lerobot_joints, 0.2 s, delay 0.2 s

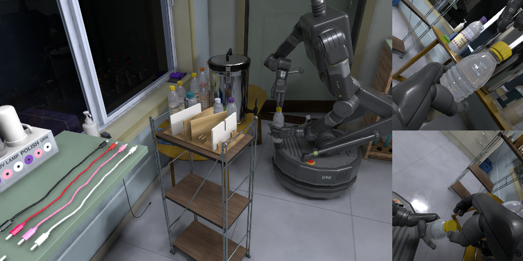R joints 51 22 -84 130 24 -73 21, 264 70 576, 0 1 -100, 26 96 1, 42, tips 15 18 124, 24 75 125, 6 76 125, -10 40 66, -21 39 60. L joints -6 5 -38 59 33 68 58, 293 46 422, 74 -67 2, -67 -74 -7, 32, tips 16 -15 125, 24 -73 129, 5 -50 116, -12 -48 116, -27 -86 110. Torso joints 97. Base. Camera 534 1560 1278, 13 -85 -51, -99 -12 -6
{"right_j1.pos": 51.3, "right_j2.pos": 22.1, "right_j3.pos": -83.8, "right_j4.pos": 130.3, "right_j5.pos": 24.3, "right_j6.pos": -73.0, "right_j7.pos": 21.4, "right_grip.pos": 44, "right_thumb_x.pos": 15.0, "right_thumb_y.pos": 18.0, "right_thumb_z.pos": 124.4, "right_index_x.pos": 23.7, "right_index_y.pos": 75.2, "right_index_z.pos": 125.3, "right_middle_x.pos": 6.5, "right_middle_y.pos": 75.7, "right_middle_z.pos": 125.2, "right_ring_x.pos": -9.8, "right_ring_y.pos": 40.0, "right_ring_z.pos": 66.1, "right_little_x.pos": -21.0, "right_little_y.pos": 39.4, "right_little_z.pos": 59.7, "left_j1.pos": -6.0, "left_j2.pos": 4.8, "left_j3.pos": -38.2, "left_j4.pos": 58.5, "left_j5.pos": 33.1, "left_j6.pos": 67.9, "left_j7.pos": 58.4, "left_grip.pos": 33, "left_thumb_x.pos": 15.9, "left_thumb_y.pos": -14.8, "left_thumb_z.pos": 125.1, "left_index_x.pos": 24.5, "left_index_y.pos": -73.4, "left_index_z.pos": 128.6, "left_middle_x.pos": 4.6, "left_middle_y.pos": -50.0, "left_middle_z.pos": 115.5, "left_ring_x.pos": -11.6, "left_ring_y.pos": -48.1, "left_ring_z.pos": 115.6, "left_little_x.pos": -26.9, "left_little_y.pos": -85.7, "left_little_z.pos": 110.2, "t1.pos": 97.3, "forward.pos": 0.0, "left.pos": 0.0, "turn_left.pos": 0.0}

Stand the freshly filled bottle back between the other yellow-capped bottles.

{"right_j1.pos": 50.9, "right_j2.pos": 22.5, "right_j3.pos": -84.0, "right_j4.pos": 129.9, "right_j5.pos": 23.9, "right_j6.pos": -72.3, "right_j7.pos": 21.2, "right_grip.pos": 44, "right_thumb_x.pos": 14.8, "right_thumb_y.pos": 17.7, "right_thumb_z.pos": 124.2, "right_index_x.pos": 23.6, "right_index_y.pos": 75.0, "right_index_z.pos": 125.2, "right_middle_x.pos": 6.7, "right_middle_y.pos": 75.9, "right_middle_z.pos": 125.1, "right_ring_x.pos": -9.8, "right_ring_y.pos": 40.7, "right_ring_z.pos": 65.2, "right_little_x.pos": -21.2, "right_little_y.pos": 39.4, "right_little_z.pos": 59.4, "left_j1.pos": -4.5, "left_j2.pos": 4.3, "left_j3.pos": -38.7, "left_j4.pos": 55.6, "left_j5.pos": 32.3, "left_j6.pos": 71.3, "left_j7.pos": 60.3, "left_grip.pos": 17, "left_thumb_x.pos": 17.0, "left_thumb_y.pos": -24.0, "left_thumb_z.pos": 124.8, "left_index_x.pos": 24.4, "left_index_y.pos": -70.8, "left_index_z.pos": 128.5, "left_middle_x.pos": 4.8, "left_middle_y.pos": -47.2, "left_middle_z.pos": 113.4, "left_ring_x.pos": -11.1, "left_ring_y.pos": -45.0, "left_ring_z.pos": 113.8, "left_little_x.pos": -26.6, "left_little_y.pos": -85.8, "left_little_z.pos": 110.0, "t1.pos": 97.4, "forward.pos": 0.0, "left.pos": 0.0, "turn_left.pos": 0.0}
